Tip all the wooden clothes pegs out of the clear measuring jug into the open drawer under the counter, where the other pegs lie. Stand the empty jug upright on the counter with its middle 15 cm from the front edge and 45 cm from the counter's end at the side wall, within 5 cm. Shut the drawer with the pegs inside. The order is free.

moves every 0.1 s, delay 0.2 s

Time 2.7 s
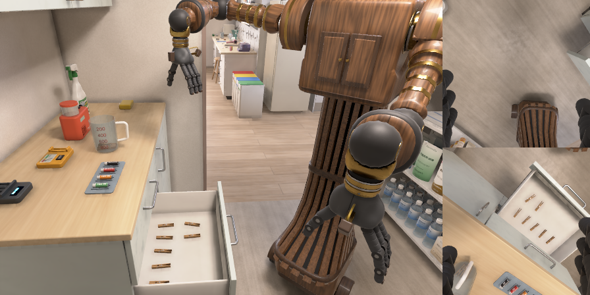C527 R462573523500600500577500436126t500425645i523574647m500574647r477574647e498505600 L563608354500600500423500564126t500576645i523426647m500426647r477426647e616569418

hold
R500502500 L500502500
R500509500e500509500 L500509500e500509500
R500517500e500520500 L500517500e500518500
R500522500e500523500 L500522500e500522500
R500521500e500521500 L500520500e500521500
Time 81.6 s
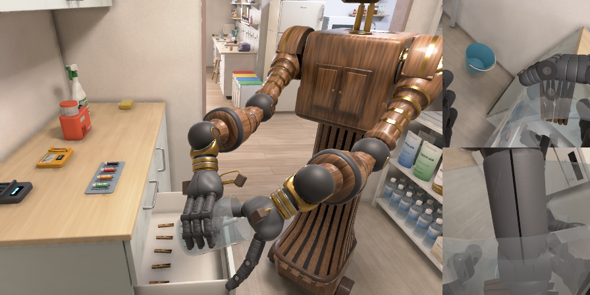C527 R495612361508570429464435433070t500453644i523542646m500541646r477542647e533578477 L500611356420557482450453573126t500576644i523426647m500426647r477426647e606594426

L496502502502499500500
L496502502502499500500
L496502502501499499500
L496500501500499498500
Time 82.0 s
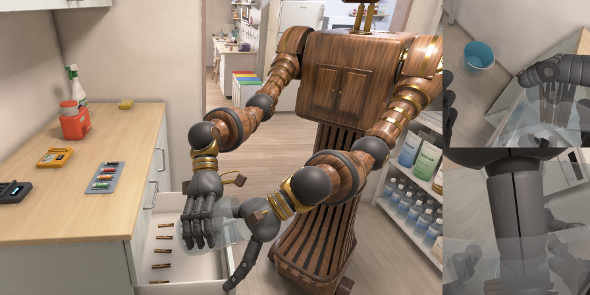C527 R495612361508570429464435433070t500453644i523542646m500541646r477542647e533578477 L498613356420557483450451571126t500576645i523426647m500426647r477426647e605592425

L496500501499499498500
L496500502499499498500
L497500502500499498500
L498500501499499498500
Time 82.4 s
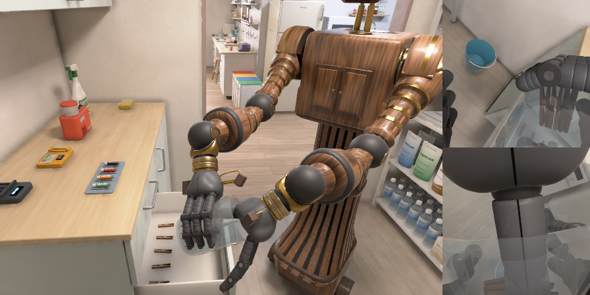C527 R495612361508570429464435433070t500453644i523542646m500541646r477542647e533578477 L496614356422559482447452570126t500575645i523426647m500426647r477426647e603590426

L499500499498498498500
L501500498497498498500
L502500498496498498500t500499501
L502500497496497497500
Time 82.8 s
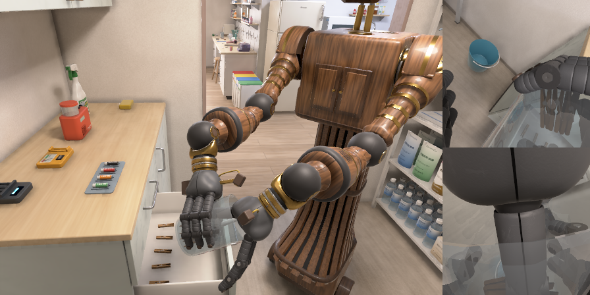C527 R494612361508569429463435433071t500453644i523542646m500542646r477542647e533578477 L496614356423561480445454570126t500576644i523426647m500426647r477426647e603589426

L503500497497497497500
L503501498498497497500t500495502
L502502498498498498500t500494503
Lt500493503
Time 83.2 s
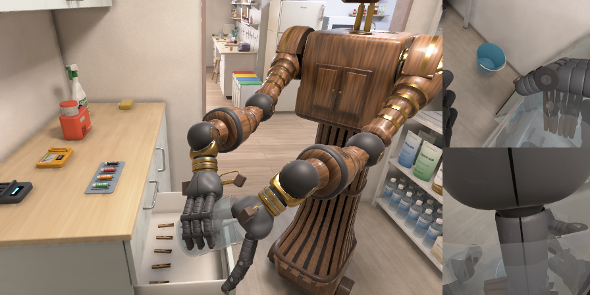C527 R495612361509570429463436433071t500453644i523542646m500542646r477542647e533577477 L497614355426562474442460571126t500580643i523426647m500426647r477426647e602590428

Lt500492504
L501501499t500490504
hold
L503502498499498498500t500489504
L504502496499497497500t500489504
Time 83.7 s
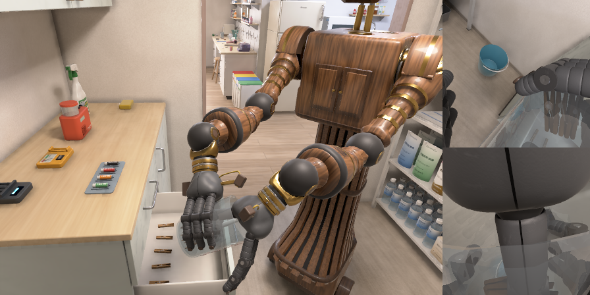C527 R495612361509570429463436433071t500453644i523542646m500542646r477542647e533577477 L497614355426562473441461571126t500579643i523426647m500426647r477426647e602591428

L505503496499497496500t500488505
L505503495498497496500t500487505
L506503495498497497500t500485506
L507503495499497497500t500484507
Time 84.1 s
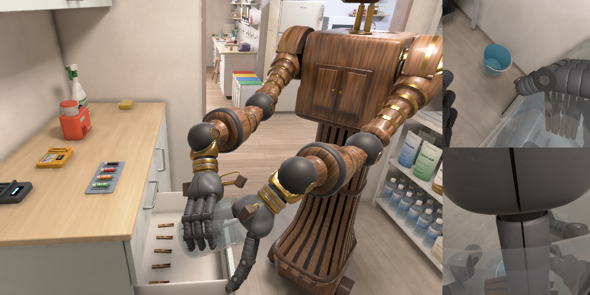C527 R495612361509570429464436432071t500453644i523542646m500542646r477542647e533577476 L498614354429564471439463570126t500581642i523426647m500426647r477426647e602591428

L507503495t500483507
L507503495499498498500t500482507
L506502498t500486505
L507501497t500486505
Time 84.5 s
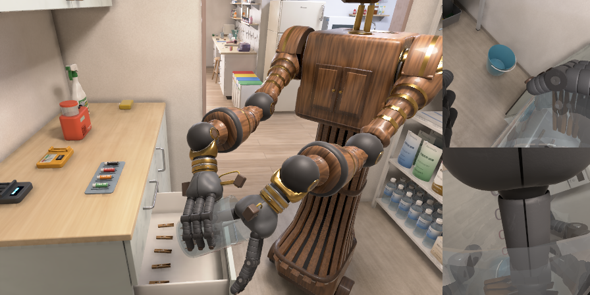C527 R495612361509570429463436433071t500453644i523542646m500542646r477542647e533577477 L499613353430564469437464569126t500576645i523426647m500426647r477426647e602591428

L508500497
L509500497
L507499499t500494502
L506498501t500507497
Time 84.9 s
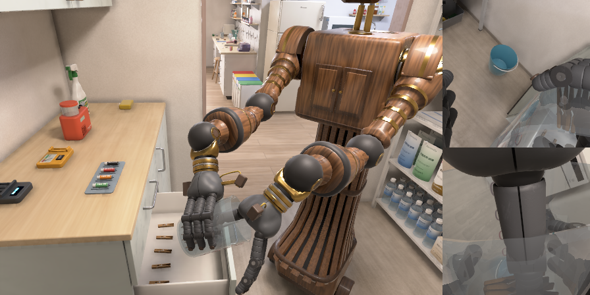C527 R495612361509569429463436433070t500453644i523542646m500541646r477542647e533577477 L502613352431565468436466569124t500568648i523426647m500426647r477426647e603592429

L506497501t500511496
L505497501501500499500
hold
L501499500500500500500
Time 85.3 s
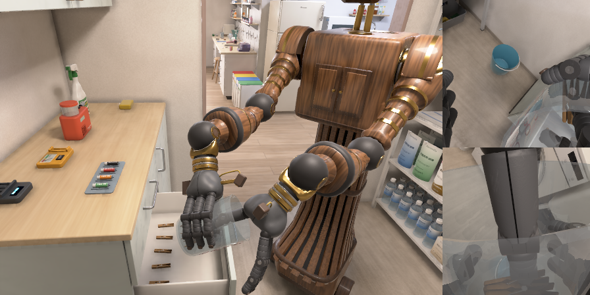C527 R495612361508570429464435433070t500453644i523542646m500541646r477542647e533578477 L505612353432566468436466569126t500572646i523426647m500426647r477426647e604594429

Lt500502499
hold
L500499501
L500500503502501499500
L500502505505502498500
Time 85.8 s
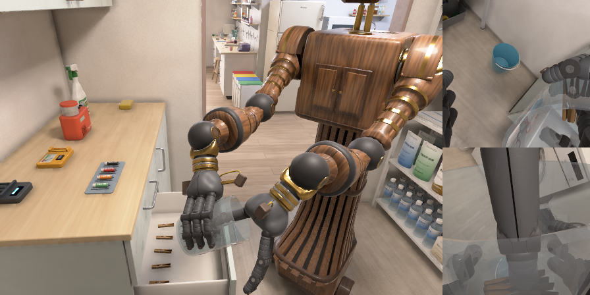C527 R495612361508570429464435433070t500453644i523542646m500541646r477542647e533578477 L505612352432566469436466568126t500575645i523426647m500426647r477426647e604595429

L500505508509504497500
L500507511512505496500
L500507512513505495500
L500507512513505495500
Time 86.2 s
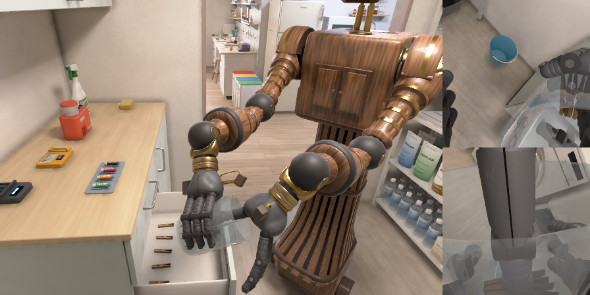C527 R495612361508570429464435433070t500453644i523542646m500541646r477542647e533578477 L505615356433571478437461568126t500575645i523426647m500426647r477426647e604591426

L501505509510504497500
L501502506506503498500
hold
hold
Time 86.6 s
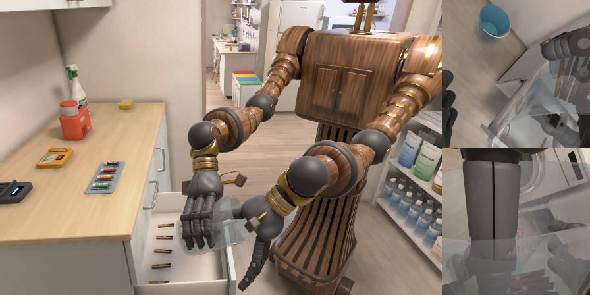C527 R495612361508570429464435433070t500453644i523542646m500541646r477542647e533578477 L505618360436577495439454564126t500575645i523426647m500426647r477426647e603585422

hold
hold
L499500499499501500500
L497499499496502499500
L496499499494503499500
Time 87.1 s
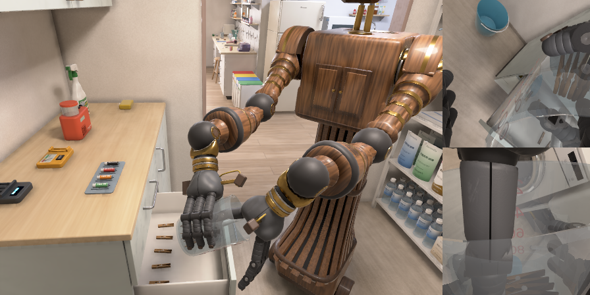C527 R495612361508570429464435433070t500453644i523542646m500541646r477542647e533578477 L505618361437577496439453564126t500575645i523426647m500426647r477426647e603584422

L495499499495503499500
L494499499496502500500
L495499499495501500500
L496500499495501500500
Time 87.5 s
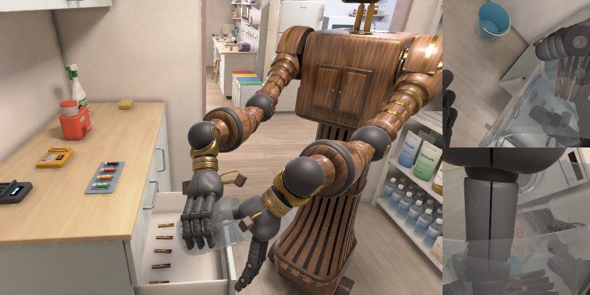C527 R495612361508570429464435433070t500453644i523542646m500541646r477542647e533578477 L503618360438578494441459570126t500575645i523426647m500426647r477426647e601582422

L496499500496501500500
L496500500497500500500
L495502500498499501500
L495503501
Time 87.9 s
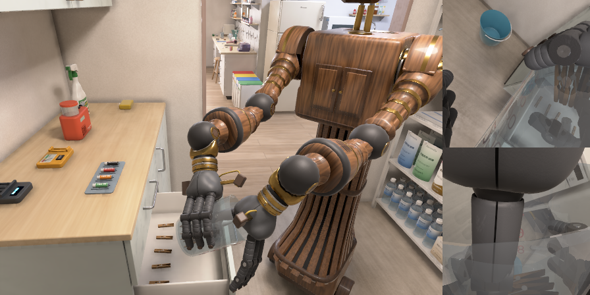C527 R494612361508570429464435433070t500453644i523541646m500541646r477542647e533578477 L501617359437577490443463574126t500576645i523426647m500426647r477426647e600582423

L495503501499499500500
L495503501
R500499501500500500500 L500499501500500500500
L502499501500499499500
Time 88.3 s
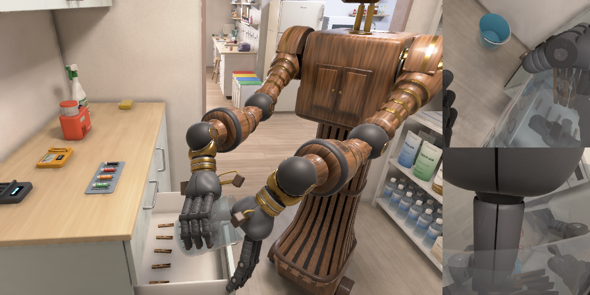C527 R494612362509569429464435433070t500453644i523541646m500541646r477542647e532577477 L499618359436576489444464575126t500576645i523426647m500426647r477426647e600581423

hold
R501499500
hold
hold
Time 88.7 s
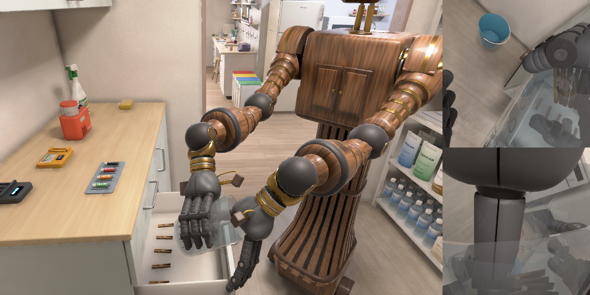C527 R494612362509569428464435433070t500453644i523541646m500541646r477542647e532577477 L500618359436576489444464575126t500576645i523426647m500426647r477426647e600582423

Rt500521498i500487500
Rt500528495i500483499m500484498r500483497 L499501501
Rt500529495m500483498r500482497 L497502501500498499500
L496502501t500499501
Ri500483499 L495503500
L495503500
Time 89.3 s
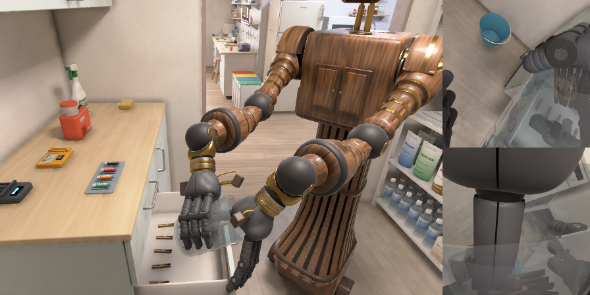C527 R493613362509569428464435433070t500454644i523541646m500541646r477542646e532577477 L499618359437577489443464574126t500576645i523426647m500426647r477426647e600581423

L494504501
L493504501t500497501
R505496499t500530495i500485498m500485498r500485498 L493504501499498499500
L493505502t500496501
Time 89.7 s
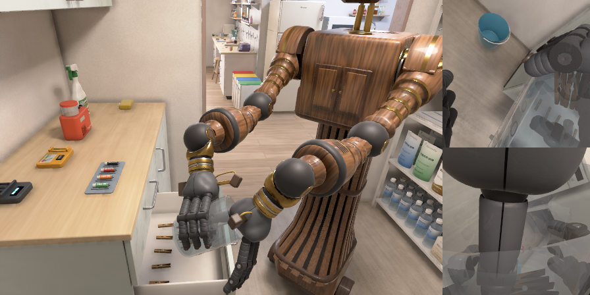C527 R493613362509569428465435433070t500454644i523541646m500541646r477542646e531577477 L498619359436576490444463574126t500577645i523426647m500426647r477426647e599579422

L493506502
L492506501
L492506501t500495502
L493507502
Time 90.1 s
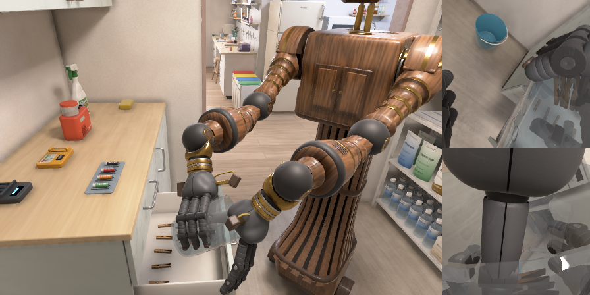C527 R492613362510569428465435433069t500454644i523541645m500542646r477543647e531577477 L497619359435575491446462575126t500577644i523426647m500426647r477426647e599577421

L492507502t500494503
Lt500493503
R501499500500500500500 L501499501500500500500t500492504
L502499501
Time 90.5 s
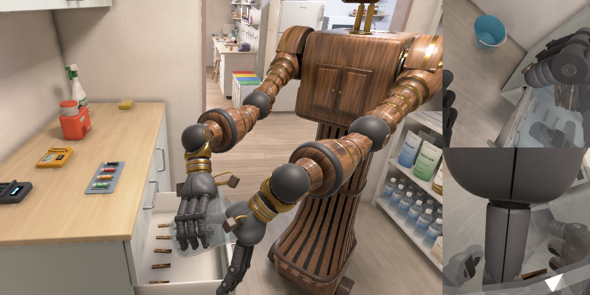C527 R491614362510569428464435433069t500455644i523540645m500542646r477544647e530576477 L495620358434575491446462575126t500578643i523426647m500426647r477426647e598574421

Lt500494503
Lt500498501
hold
hold
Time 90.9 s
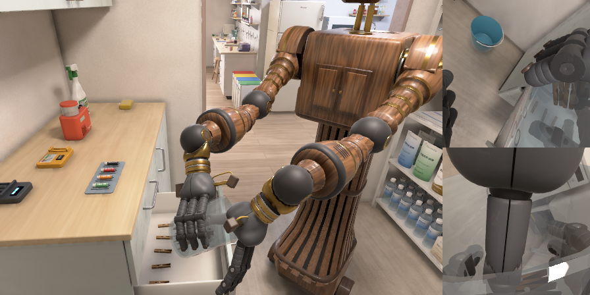C527 R491614362511569428465435433069t500455644i523540645m500542646r477544647e530576477 L496620359433574492448461576126t500574646i523426647m500426647r477426647e599575420

R502497500 L500500500t500499501
R502492500e502496500 L500495500e499493501
R501484500e501487500 L500486500t500499500e499485501
R501476500e501481499 L499478501e498480501
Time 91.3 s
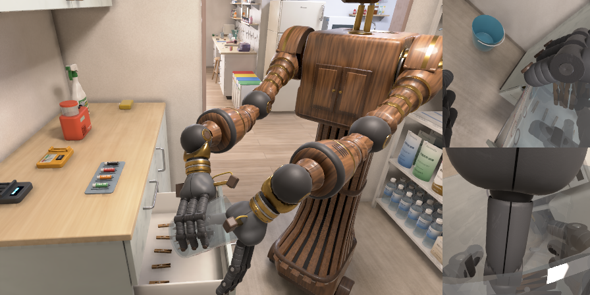C527 R491614362510569428465435433069t500455644i523540645m500542646r477544647e530576478 L496620359433574492447461576126t500574646i523426647m500426647r477426647e599575421

R502473501e502481499 L500475501t500499500e498480501
R502475501e502481500 L500477501e499480501
R501479500e501480500 L499481500t500499500e499479501
R501484500e501481500 L499486500t500499500e499480501
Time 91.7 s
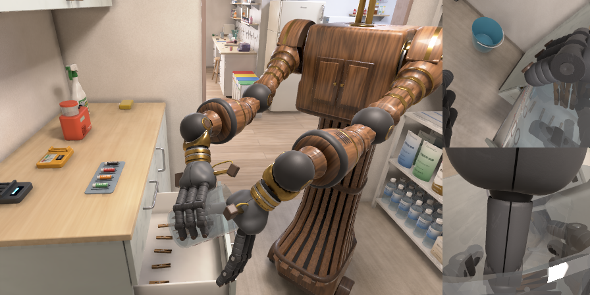C527 R491605362510569428465435433069t500455644i523540645m500542646r477544647e530569477 L496611359433574492447461576126t500575645i523426647m500426647r477426647e599568421

R501491500e501488500 L499493500e499486501
Le499494501
Lt500499501
hold
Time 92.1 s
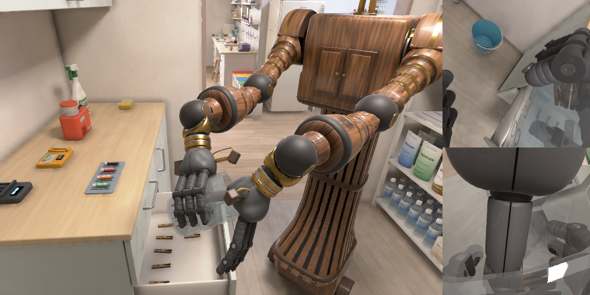C527 R491599362510569428465435433069t500455644i523540645m500542646r477544647e530561478 L496605359433574492447461576126t500575645i523426647m500426647r477426647e599560421

Lt500499501
Rt500527496i500487500m500486499
Rt500525497i500488500m500487499r500485499 L503498500
Rt500523498i500489500m500488499r500487499 L506497500
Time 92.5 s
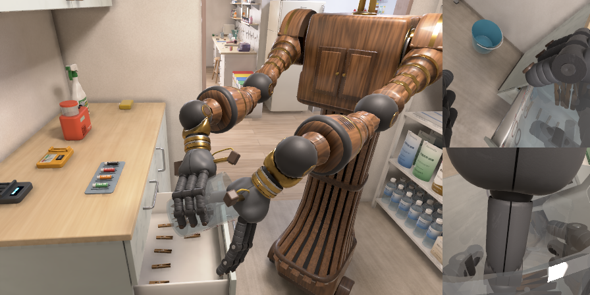C527 R491599362510569428465435433069t500455644i523540645m500542646r477544647e530561478 L496605358434574492447461576126t500576645i523426647m500426647r477426647e599560420

Rt500521498i500489500m500489499 L512494498
Rt500520498i500490500r500488499 L519490497499498500500
Rm500490499 L525486497499497500500t500501500
Rt500519498r500489499 L529484498498496500500
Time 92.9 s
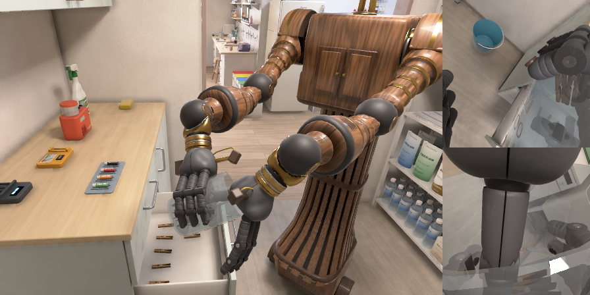C527 R492599362510569428465435433069t500455644i523541645m500542646r477544647e530561477 L499603358434574491446462575126t500575645i523426647m500426647r477426647e602568422

Rt500519499m500490500 L533482497497494500500
Ri500491500 L536482497496493500500
L536484498497493499500
Rm500491499 L536489498498493497500
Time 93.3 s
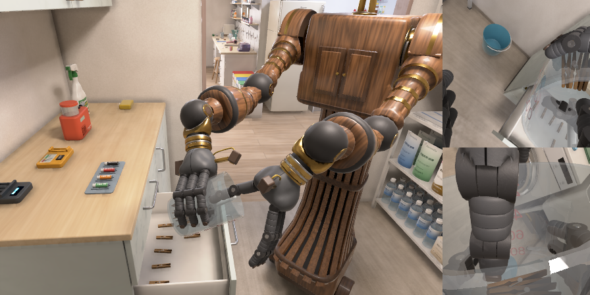C527 R492599362510569428464435433070t500455644i523541646m500542646r477544647e530561477 L511597357435574484442464573126t500576645i523426647m500426647r477426647e606578425

R498499503499501499500 L537498497500495492500
R494501506498501497500 L538509497504497486500
R486504512497502495500 L537519498507499482500
R479506517495504493500 L537525498508500480500
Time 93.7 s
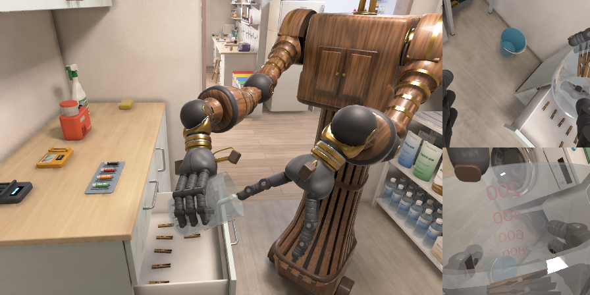C527 R491598363510568428464435433070t500454644i523541646m500542646r477544647e530562478 L527593355441577475433470567126t500576645i523426647m500426647r477426647e613586427

R473509524493506490500 L537528499509500478500
R469509530492506488500 L537528499509500478500
R466509536491507488500 L536527499509500479500
R465509539491507489500 L534526499509501480500
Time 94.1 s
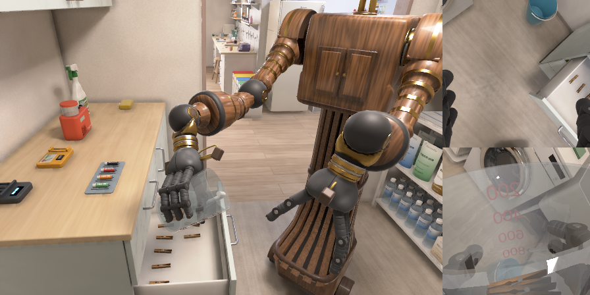C527 R483601370512562422453435441070t500454644i523541646m500542646r477544647e526569484 L544604355466593485425483564126t500576645i523426647m500426647r477426647e615585423

R467509541491507489500 L527520499507501484500
R468507542491507490500 L519514499504500488500
R469507544491507491500 L511508500502500493500
R470505545492507491500 L504502501
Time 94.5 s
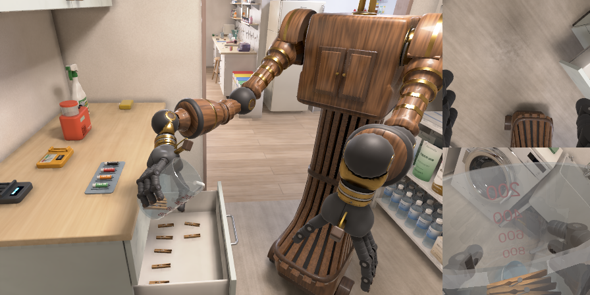C527 R467605386513548413436438455070t500454644i523541646m500542646r477544647e519580499 L560616354494600498423497563126t500576645i523426647m500426647r477426647e616581419

R472505546492507491500
R472504547492507492500 L501499500
R474504548493507492500
R475502548493507492500
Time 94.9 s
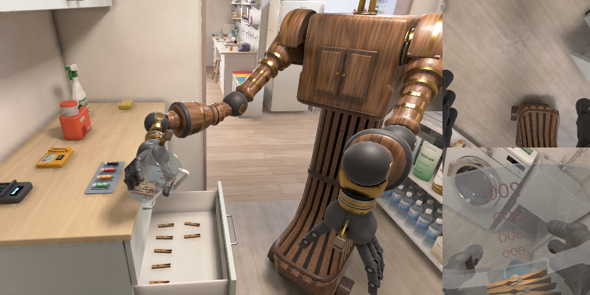C527 R453608406509535407423443471070t500454644i523541646m500542646r477544647e514588516 L562618354501600500422501563126t500576645i523426647m500426647r477426647e616581418

R476501549493507493500
R477501550494508493500
R478500550494508493500
R478499550494508493500
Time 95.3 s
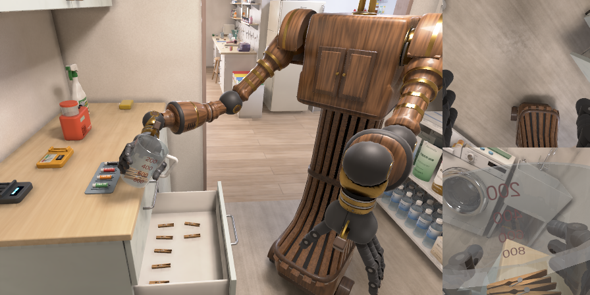C527 R442609428502524403414451486070t500454644i523541646m500542646r477544647e510592534 L563618354501600500422501563126t500576645i523426647m500426647r477426647e616581418

R479499550494508493500
R480498550494508493500
R480498550495509493500
R480498550495509493500
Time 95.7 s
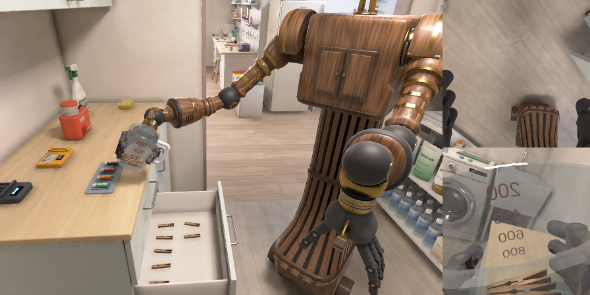C527 R431609450492516402408460501070t500454644i523541646m500542646r477544647e509593552 L563618354500600500422501563126t500576645i523426647m500426647r477426647e616581418

R481498550495510492500
R482498550496510492500
R482499549497510492500
R482500549497511492500
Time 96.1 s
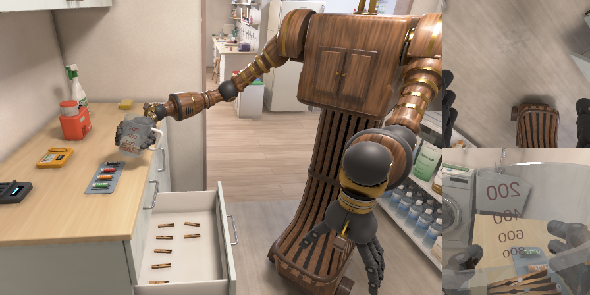C527 R422609473480511403406472517070t500454644i523541646m500542646r477544647e508590570 L563618354500600500422501563126t500576645i523426647m500426647r477426647e616581418

R482501549498512492500
R483502549499512492500
R483504549499512492500
R484506548499513491500
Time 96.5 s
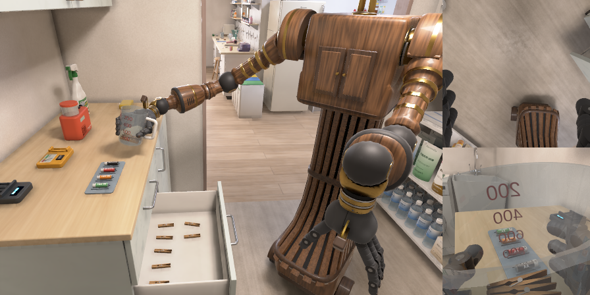C527 R412609498463511408408486536070t500454644i523541646m500542646r477544647e509581589 L563618354500600500422501563126t500576645i523426647m500426647r477426647e616581418

R485509545500513491500
R487511541501512492500
R490513534501510494500
R493515527501508496500
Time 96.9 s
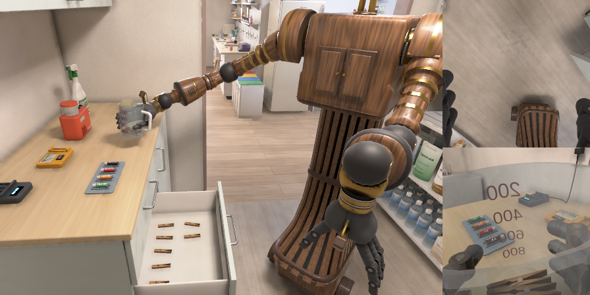C527 R405613519448517416415499553070t500454644i523541646m500542646r477544647e510573599 L563618354500600500422501563126t500576645i523426647m500426647r477426647e616581418

R496515517501505497500
R499513509501503498500
R500509503
R500506500
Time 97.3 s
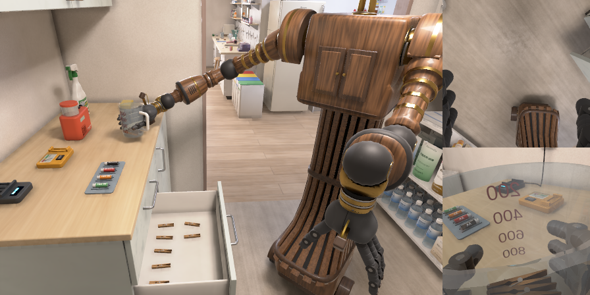C527 R402619529441521422421503561070t500454644i523541646m500542646r477544647e511573600 L563618354500600500422501563126t500576645i523426647m500426647r477426647e616581418

R500502500
hold
hold
hold
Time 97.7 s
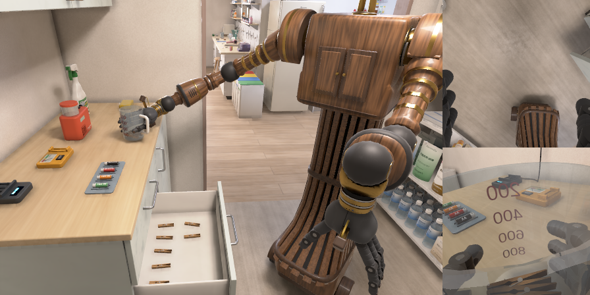C527 R401622530440522423422503562070t500454644i523541646m500542646r477544647e511575598 L563618354500600500422501563126t500576645i523426647m500426647r477426647e616581418

R501500500501500499500
R500502499502500499500
R500503499502500500500
R500504500502500500500
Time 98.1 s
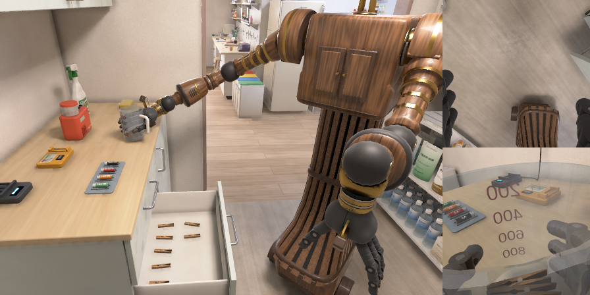C527 R401622530440523423422503562070t500454644i523541646m500542646r477544647e511575599 L563618354500600500422501563126t500576645i523426647m500426647r477426647e616581418

R501504500
R501503500
R501503500
R500504500
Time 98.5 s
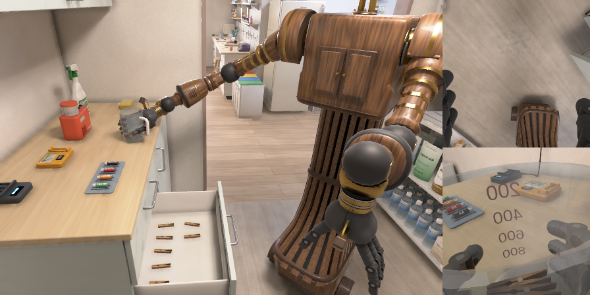C527 R401624529440525424422502562070t500454644i523541646m500542646r477544647e511576598 L563618354500600500422501563126t500576645i523426647m500426647r477426647e616581418

R500505500
R500499500
hold
hold
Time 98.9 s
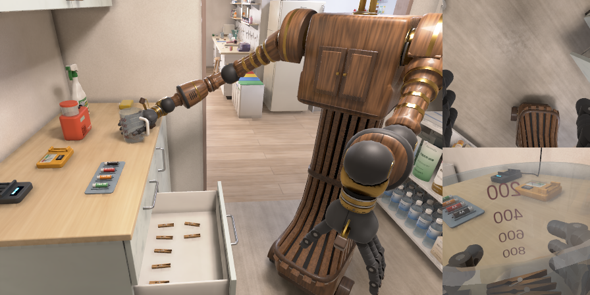C527 R402625529440525424421502562070t500455644i523541646m500542646r477544647e511576597 L563618354500600500422501563126t500576645i523426647m500426647r477426647e616581418

hold
hold
hold
R500500500t500511500i500494500m500494500r500493500
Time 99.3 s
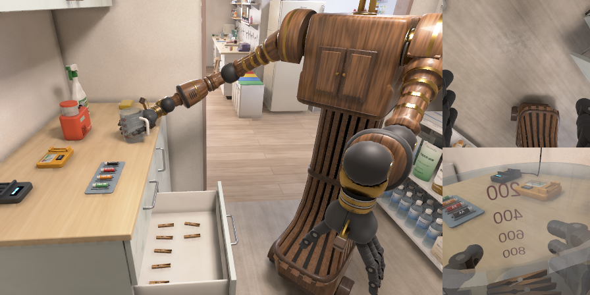C527 R401625529440525424422502562070t500455644i523541646m500542646r477544647e511576597 L563618354500600500422501563126t500576645i523426647m500426647r477426647e616581418

Rt500502500i500499500m500499500r500499500
Rt500499500i500501500m500501500r500501500
Rt500498500i500503500m500503500r500503500
Rt500497500i500503500m500504500r500504500
Rt500495500i500508500m500507500r500506500
Rt500487500i500517501m500514500r500514500
Rt500483500i500521500m500514500
Rt500489500i500518499
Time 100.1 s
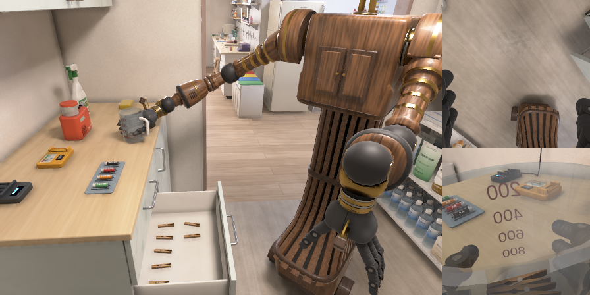C527 R401625529440525424422502562081t500449644i523548646m500548646r477550647e511576597 L563618354500600500422501563126t500576645i523426647m500426647r477426647e616581418

Rt500495500i500506500
Ri500498500
Ri500495501
hold
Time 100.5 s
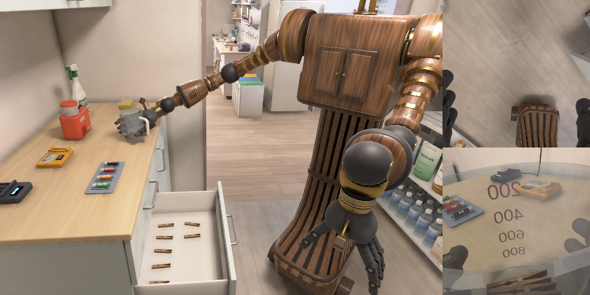C527 R401625529440525424422502562105t500437645i523566646m500560646r477560647e511576597 L563618354500600500422501563126t500576645i523426647m500426647r477426647e616581418

hold
hold
Ri500499500
hold
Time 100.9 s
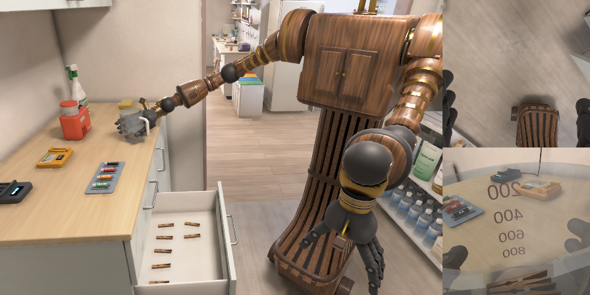C527 R401625529440525424422502562106t500437644i523562646m500560646r477560647e511576597 L563618354500600500422501563126t500576645i523426647m500426647r477426647e616581418

hold
R502500499
R504500498
R504499498
R503499498
